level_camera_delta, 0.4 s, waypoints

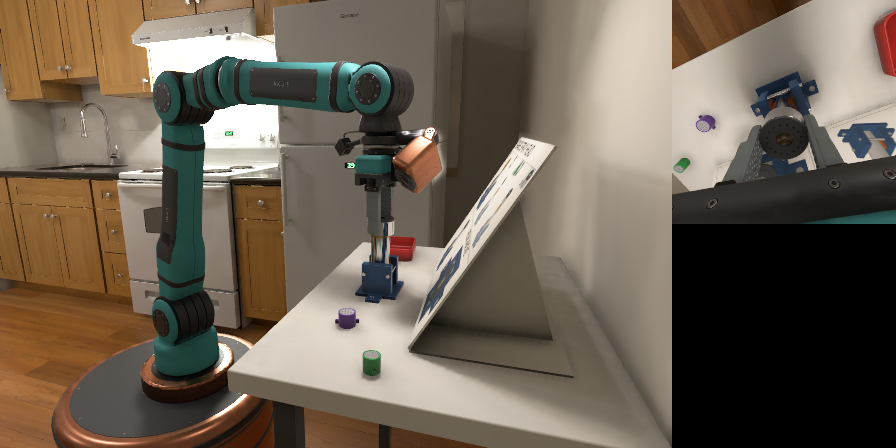R 75 162 709, 0 100 0, 48 0 88, 45. Camera 285, 0 22 98, 100 2 0

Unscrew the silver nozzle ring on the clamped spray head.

R500497500500376499490
